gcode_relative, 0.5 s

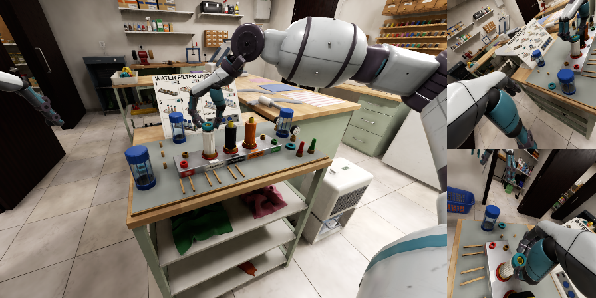R 674 -366 173, 0 0 -100, 86 52 0, 33, tips 21 30 153, 34 83 154, 9 83 154. L 797 49 226, 0 -1 -100, -65 76 -1, 119, tips 21 14 152, 30 -130 154, 6 -130 154. Camera 245 -59 392, 64 -56 -52, -66 -75 0

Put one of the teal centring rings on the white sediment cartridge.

T1 G91 G1 X0.1 Y-0.1 Z-10.1 A0.0 B0.0 C0.0 S17.7
